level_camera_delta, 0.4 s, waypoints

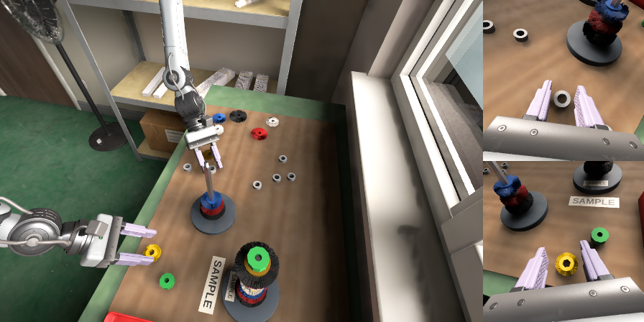R -206 556 197, 76 65 10, 13 0 -99, 53. L -79 586 458, 35 65 -68, -89 0 -46, 38. Base. Camera 615, 2 77 64, 100 -2 0

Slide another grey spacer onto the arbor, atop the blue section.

R500500500 L500500500500500500477 B500500500
